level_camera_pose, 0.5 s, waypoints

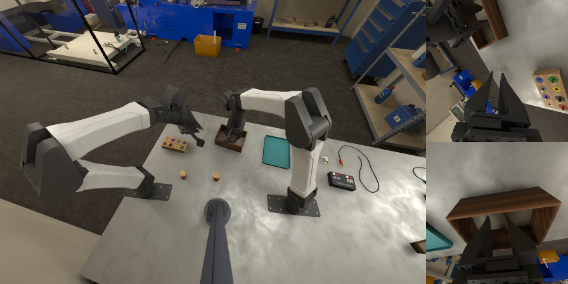R 96 608 420, 4 99 12, -95 0 32, 31. L -59 506 404, 38 77 51, -75 58 -32, 18. Camera 633, 0 83 56, 100 0 0
R524652355504599512405500532031 L485626351538577551425558468018

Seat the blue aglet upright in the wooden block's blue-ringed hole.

R524648353493599512403496476014 L487624352541574553434564462018
